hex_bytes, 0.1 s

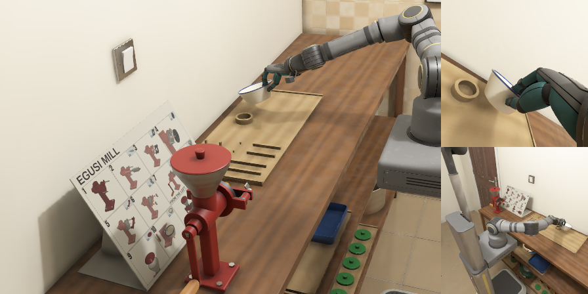R 97 794 1867, -30 93 23, -68 -37 63, 0, tips 13 36 103, 18 46 105, 3 49 104. Base. Camera 909, -4 47 88, 100 8 0

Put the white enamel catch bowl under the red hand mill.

9277737AF7DC866743FEB800800800800800800800800800800800800
